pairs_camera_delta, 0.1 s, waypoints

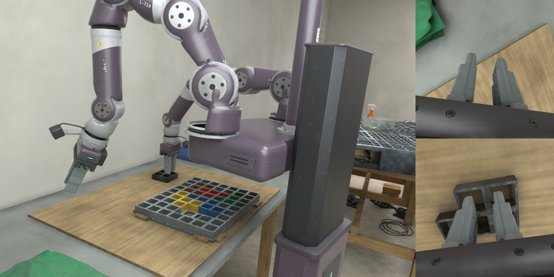R -166 137 1417, -6 98 21, -44 16 -88, 25. L -348 116 827, -49 84 22, -35 -43 83, 25. Base. Camera 496, 8 -98 -21

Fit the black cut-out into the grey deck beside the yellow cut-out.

R: position x=-2 y=+8 z=+0 rotation rx=+0.0 ry=+0.2 rz=+0.0 | L: position x=+0 y=+0 z=+0 rotation rx=+0.2 ry=+0.7 rz=-0.1 | base forward=+0 left=+0 turn_left=+0.0
